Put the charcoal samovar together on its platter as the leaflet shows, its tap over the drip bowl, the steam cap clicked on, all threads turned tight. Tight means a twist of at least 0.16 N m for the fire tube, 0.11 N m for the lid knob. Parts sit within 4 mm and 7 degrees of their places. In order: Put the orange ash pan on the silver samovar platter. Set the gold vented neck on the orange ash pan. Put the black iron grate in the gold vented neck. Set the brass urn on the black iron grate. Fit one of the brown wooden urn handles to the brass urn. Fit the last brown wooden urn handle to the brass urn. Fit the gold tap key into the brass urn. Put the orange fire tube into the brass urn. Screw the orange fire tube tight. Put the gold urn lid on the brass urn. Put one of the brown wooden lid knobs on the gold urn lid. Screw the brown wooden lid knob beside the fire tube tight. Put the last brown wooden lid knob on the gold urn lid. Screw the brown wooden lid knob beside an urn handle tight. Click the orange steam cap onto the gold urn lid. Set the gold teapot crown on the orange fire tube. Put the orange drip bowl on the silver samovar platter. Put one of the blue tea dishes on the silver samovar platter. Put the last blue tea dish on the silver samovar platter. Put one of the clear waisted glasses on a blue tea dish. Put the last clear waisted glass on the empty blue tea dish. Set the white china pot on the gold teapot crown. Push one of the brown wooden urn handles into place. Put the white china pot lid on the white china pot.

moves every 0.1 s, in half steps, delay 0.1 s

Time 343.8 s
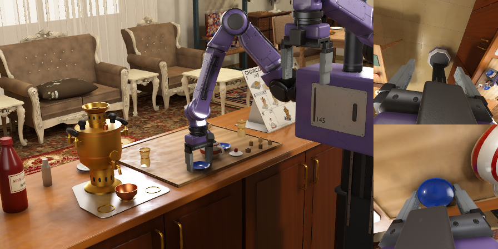C517 R504683715500600500578500562079e538553729 L567569562500600500431500572094e627559601

hold
R500500500500500500497
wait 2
R500482500
R500466500
R499448492500502500500
R499442482500506500500
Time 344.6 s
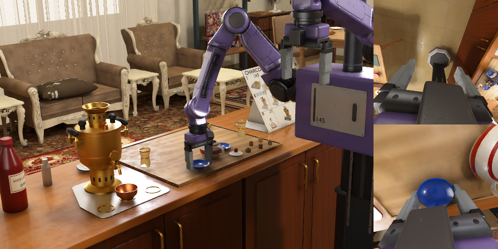C517 R504680715500600500578500562079e540552729 L567569562500600500431500572094e627559601

R493450458500512500500
R487464435500518500500
R481478413500524500500
R481484403500526500500e493502440
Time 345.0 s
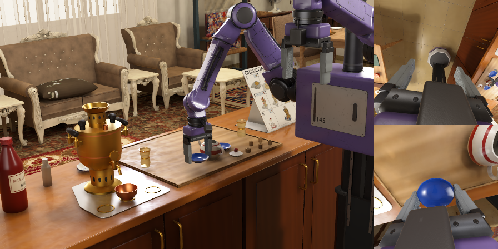C517 R503673709500600500582500557079e545548727 L567569563500600500431500572094e627559601

R483488411500526500500
R488490427500520500500
R494492448498516500500
R495494464
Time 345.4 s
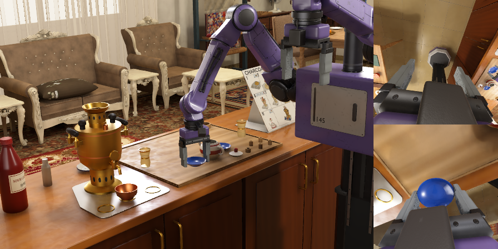C517 R501671695500600501589499546079e544548718 L567570562500600500431500573094e627558602

hold
hold
hold
hold
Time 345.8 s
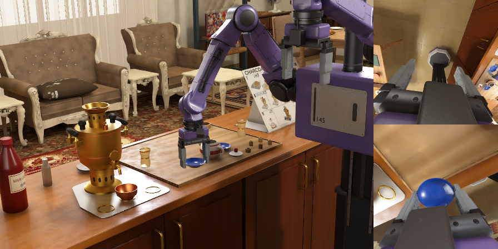C517 R500671692500600500590500543079e544548716 L567569562500600500431500573094e627558602

R500500500
hold
B503500500
B513500500
B528500500
B543500500
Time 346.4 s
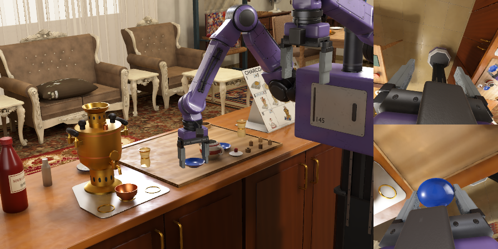C517 R499670691500600499590500543079e543548715 L566569562500600499431500572094e626558600

B554500500
B562500501
B565500501
B565500501
